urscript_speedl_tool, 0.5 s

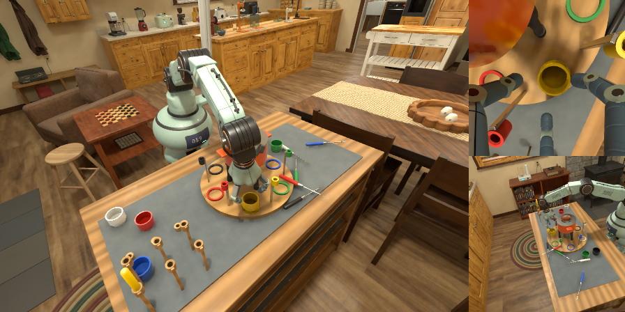R 8 520 498, 4 97 23, 41 20 -89, 70, tips 0 -43 147, 37 21 147, -37 21 147. Base. Camera 639, -4 61 79, 100 6 0

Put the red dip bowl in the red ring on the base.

speedl(in_tool([-0.165, -0.062, -0.123, -0.13, 0.10, -0.02]), a=5)
rq_move(129)
set_thumb([0.000, 0.000, 0.000])
set_index([0.000, 0.000, 0.000])
set_middle([0.000, 0.000, 0.000])
set_base([0.000, 0.000, 0.000])
